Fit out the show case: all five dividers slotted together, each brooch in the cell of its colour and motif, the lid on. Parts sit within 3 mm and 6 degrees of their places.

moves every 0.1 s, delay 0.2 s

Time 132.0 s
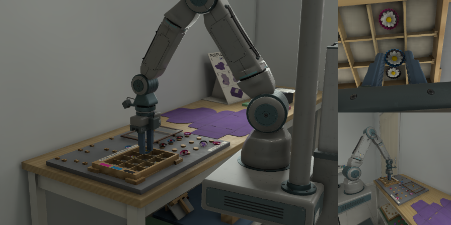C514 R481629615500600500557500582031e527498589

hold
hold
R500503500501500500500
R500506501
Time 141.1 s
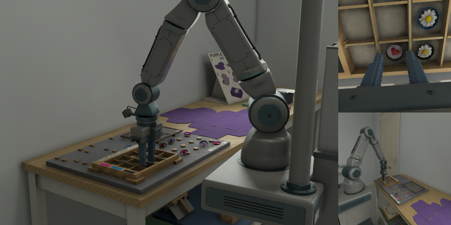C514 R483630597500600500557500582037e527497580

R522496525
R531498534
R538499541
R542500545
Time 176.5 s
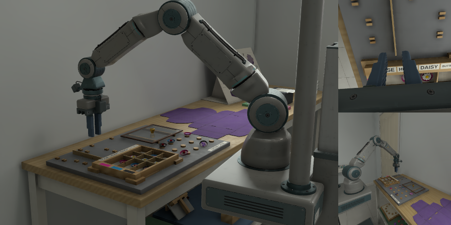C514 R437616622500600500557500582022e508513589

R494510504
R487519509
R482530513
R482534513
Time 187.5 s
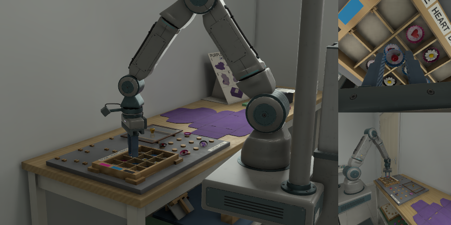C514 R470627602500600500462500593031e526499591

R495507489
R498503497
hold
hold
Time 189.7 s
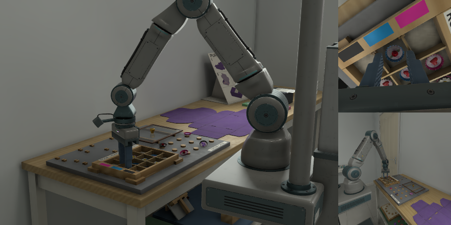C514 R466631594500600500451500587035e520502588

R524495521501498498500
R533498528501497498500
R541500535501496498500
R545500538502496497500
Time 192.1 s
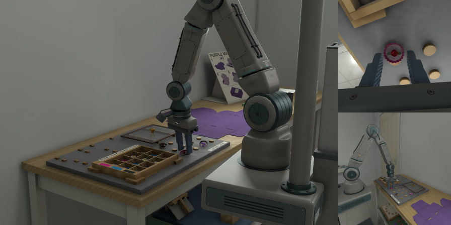C514 R515636637510599509436500577033e538497604

R500500500500500501497
hold
R501500500500500500500
R500498500
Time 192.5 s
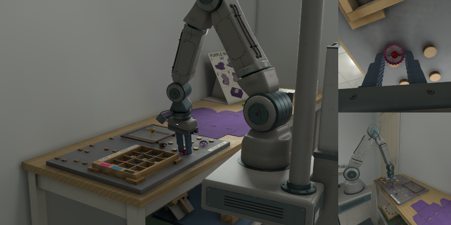C514 R515636638509599509436499576031e537498605

R499488499
R496477497500500500496
R491474493500502501509
R483479489500505501500
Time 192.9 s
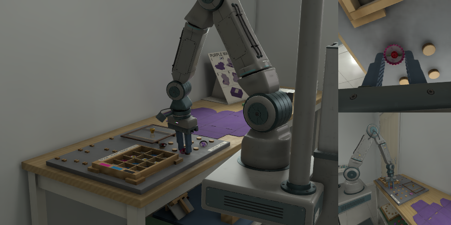C514 R515633637510599509436500576030e538497604

R471487482499508501500
R461494476498510502500
R453499471498512502500
R448500468498514503500
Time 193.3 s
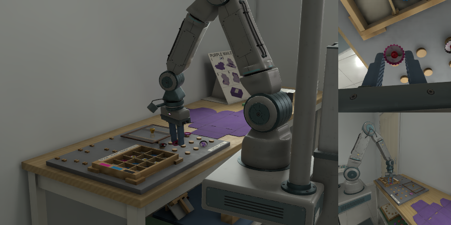C514 R506626632509599507442499581031e542494598

R445500467498515503500
R445500467498515504500
R446500467498514504500
R446500467499514504500
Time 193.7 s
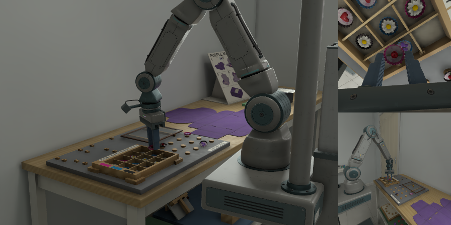C514 R485626619506600503459500591031e533497595

R451500470499513503500
R457501474499511503500
R469505481499508503500
R479509488500506502500
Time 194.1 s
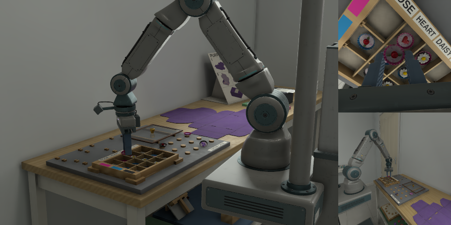C514 R464626605502600501478500597031e523501590

R489507494
hold
hold
hold
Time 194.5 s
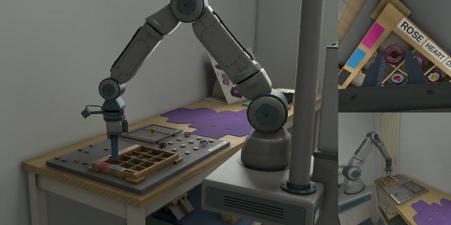C514 R456628601500600500484500599031e516505588

hold
hold
R501505501
R502510501
R501510501
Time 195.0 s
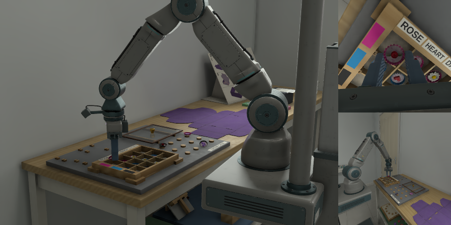C514 R457628601500600500484500599031e517505588

R500506500500500501510
R500503500500500501503
R501501500500500500497
R500500500
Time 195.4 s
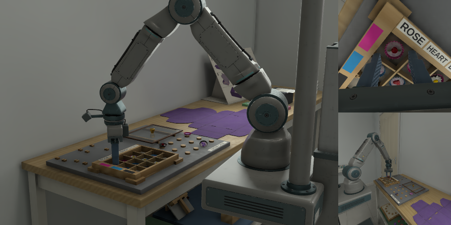C514 R457632601499600500484500599041e515507588

hold
R500500500500500500497
hold
R500500500500500500496
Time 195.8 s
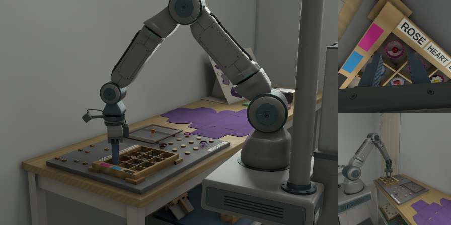C514 R457632601500600500484500599038e515507588

hold
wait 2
R500493500
R501487501500501500505
R505486507500504500500
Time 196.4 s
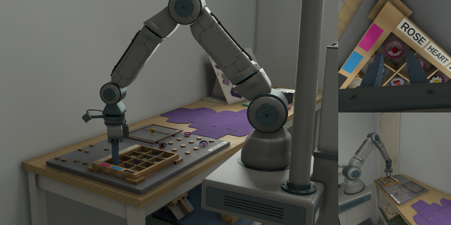C514 R457632601500600500484500599034e515507588

R511491516500508500500
R518495528500515500500
R525498537500520500500
R531500545499524500500
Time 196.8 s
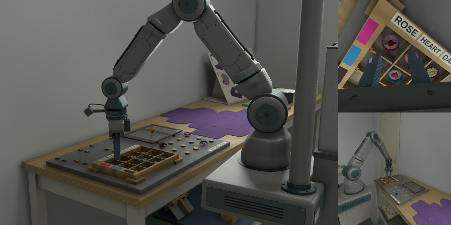C514 R459628604500600500490499599039e518504588

R533500550500527500500
R535500553500529500500
R535500552500528500500
R535499552500528500500
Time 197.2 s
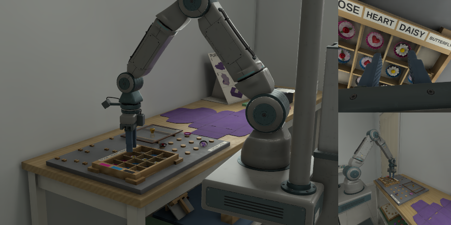C514 R470627621500600500522500598039e523502594

R534499551500528500500
R531498547500526500500
R528499541500522499500
R520499530500516499500
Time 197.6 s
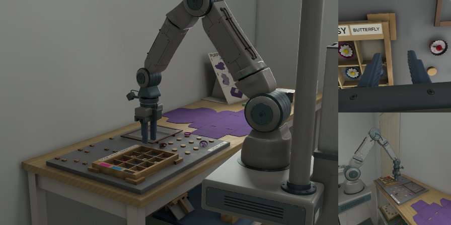C514 R485627643499600500559500581039e528502602

R513499520500511500500
R506499510
hold
R500500500
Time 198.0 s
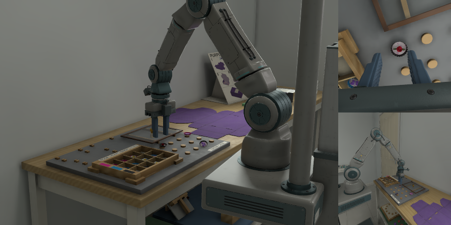C514 R493626656500600500577500564039e530503607

hold
R500500500500502500500
R500502500500509500500e494502496
R501505500501517500500
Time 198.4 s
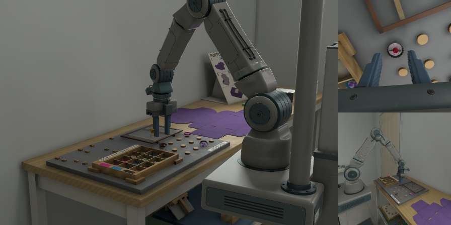C514 R494626657500600500578500563039e530503608

R501509500501522500500
R501511501500523500497
R500514501500516500500
R500515501500508500500
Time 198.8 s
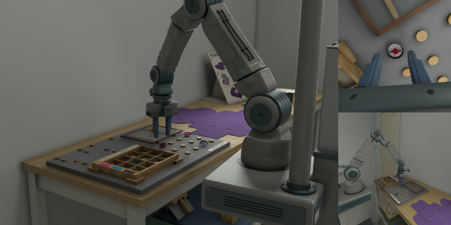C514 R494628657500600501589500546039e527504606

R500514500
R500512501500500500497
R500507500500499500496
hold
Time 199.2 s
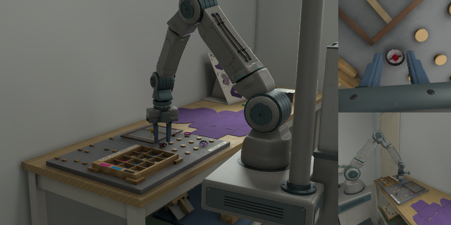C514 R495634657500600500595500532036e523507608

R500500500500500500497
hold
hold
R500498500
R500489500
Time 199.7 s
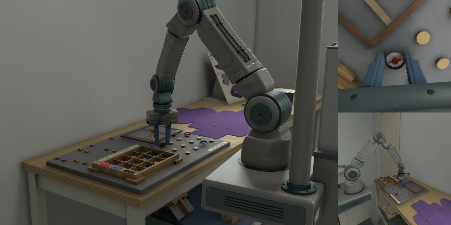C514 R494636657500600500595500532031e523508609

R500480499500500500496
R499477492500500500509
R496481483500501500500
R492489471500502500500
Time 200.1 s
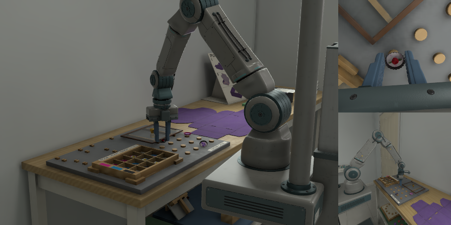C514 R494631657500600500595500532030e524506607

R489496461500502500500
R487500452500502500500
R486501447500503500500
R486500446499503500500
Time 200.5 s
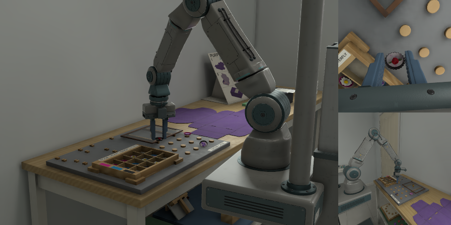C514 R491627644500600501595500530031e527501599

R486500445499503500500
R485500445499503500500
R485500445500503499500
R485500445500503500500
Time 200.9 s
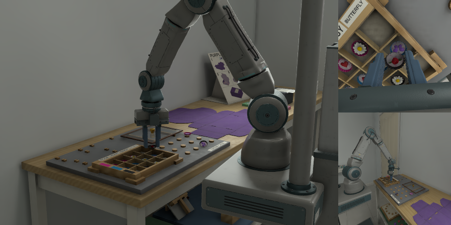C514 R485627622500600500597500526031e527498587

R486500446499503500500
R487500451499503500500
R488501458
R491505469500501500500
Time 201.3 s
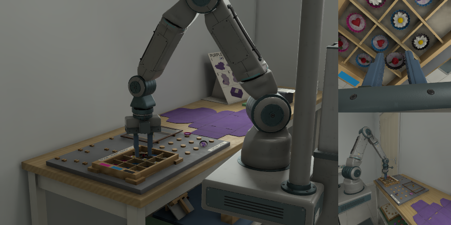C514 R479627600500600500598500522031e527497576

R495509479500501500500
R497507490
hold
R500500500
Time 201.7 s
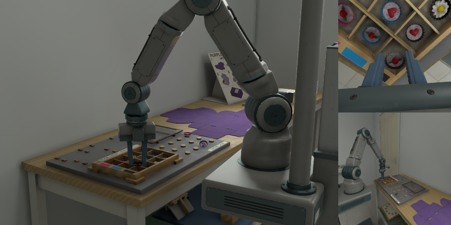C514 R476629588500600500598500520031e525498569

hold
hold
R501503501
R501506502
R501507501
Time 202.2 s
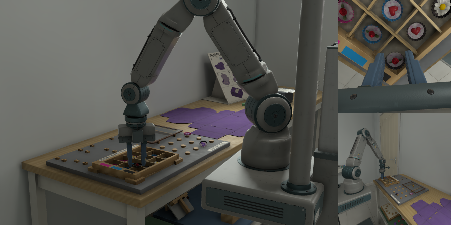C514 R476629587500600500598500520031e524499569

R500505500500500501510
R500503500500500501503
hold
hold
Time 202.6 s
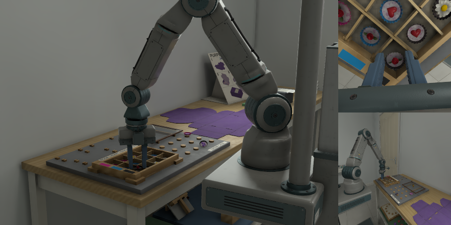C514 R476632588500600500598500520033e523500569

hold
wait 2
R500493500
R501487501500500500505
R504486508
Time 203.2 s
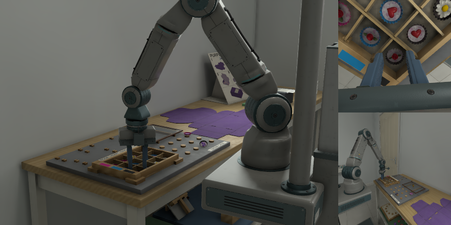C514 R476632588500600500598500520034e523500570

R508491518
R514495533
R519498544
R523500554
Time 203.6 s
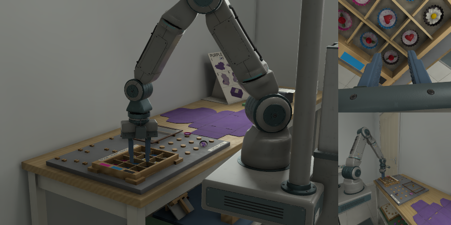C514 R478627593499600500598501520039e527497571

R525500559
R526500561
R527500561
R526500561
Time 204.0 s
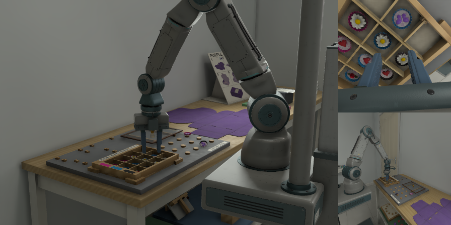C514 R487627615500600500598500520039e529496581

R526500561
R526500562
R527500561e501509531
R526500561
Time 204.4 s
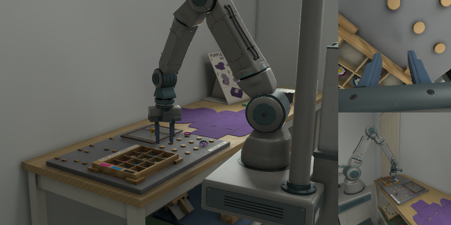C514 R498627640500600500598500520039e530498594

R526499561
R526499562
R526498561
R523498555
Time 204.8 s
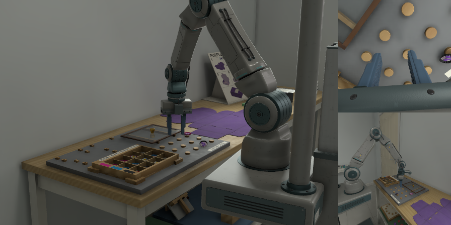C514 R509627665500600500598500520039e531502608

R521499548
R515499536
R510500524
R504499511
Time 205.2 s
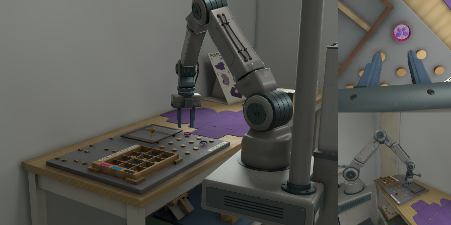C514 R519626687500600500598500520039e534508621

R502500503
hold
R500500500
R499501500
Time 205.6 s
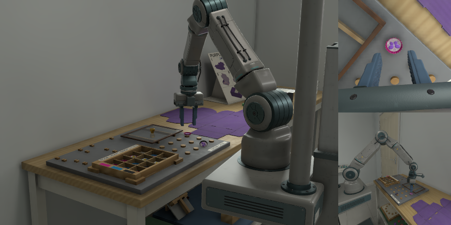C514 R520626691500600500598500520039e534510625

R499508500
R500517499500500500497
R500520499
R500518500
R500513500501500500500
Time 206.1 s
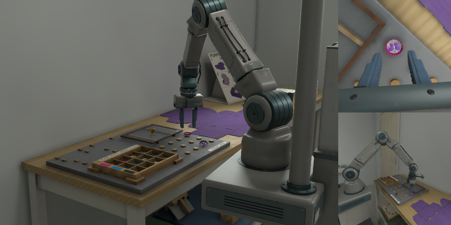C514 R520630691500600500598500520036e534512626

R500509500
R500504500
R500501500
hold
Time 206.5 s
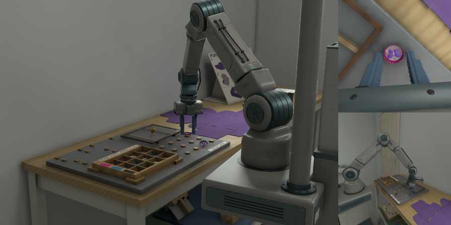C514 R520636691500600500598500520036e532514629

R500500500500500500497
R500500500500500500496
hold
R500500500500500500497
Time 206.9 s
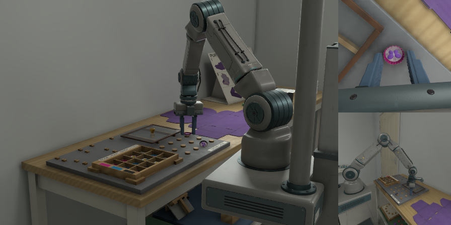C514 R520636691500600501598500520033e532514629

hold
hold
R500498500500500500496
R500489499500500500509
R499480498
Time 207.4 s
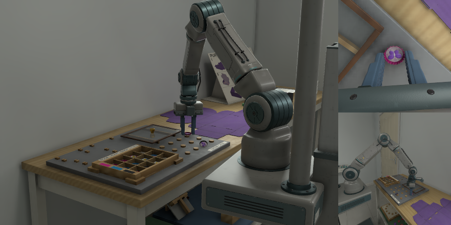C514 R520636691500600501598500520031e532515629

R496477493
R490481486
R482489475499501500500
R476496466
